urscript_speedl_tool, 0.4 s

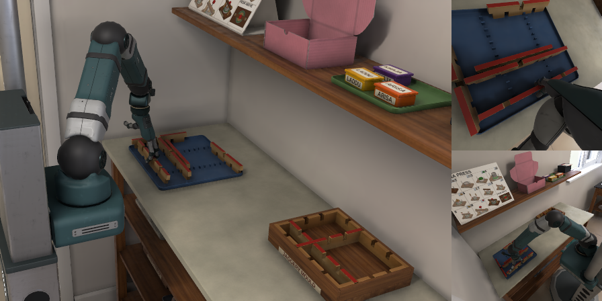R -272 843 1822, -46 80 39, 61 60 -51, 96, tips 15 -36 106, 26 137 102, 1 123 115. Base. Camera 908, 2 42 91, 100 -5 0

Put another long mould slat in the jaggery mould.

speedl(in_tool([0.069, 0.013, -0.009, 0.00, 0.55, 0.74]), a=5)
rq_move(0)
set_thumb([0.000, 0.000, 0.000])
set_index([-0.004, -0.017, 0.008])
set_middle([0.003, 0.012, -0.016])
set_base([0.000, 0.000, 0.000])
